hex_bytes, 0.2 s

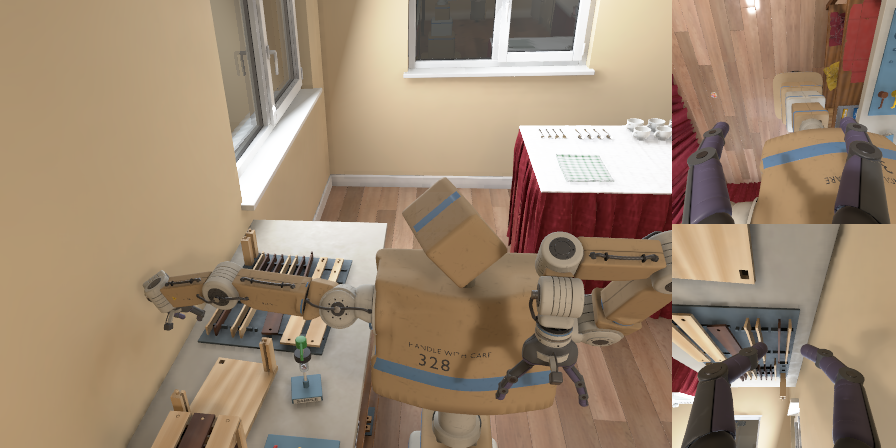R -513 1089 1347, 8 87 49, -98 -2 20, 39, tips 0 -28 146, 0 28 147. L 336 832 747, 0 100 0, -99 0 16, 126, tips 0 75 146, 0 -74 147. Base. Camera 1271, -3 50 86, 100 6 0

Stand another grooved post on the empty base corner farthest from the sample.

8048027FD800800800B0F80080080080080080080C8008038008008000008008008008008008005A1800805
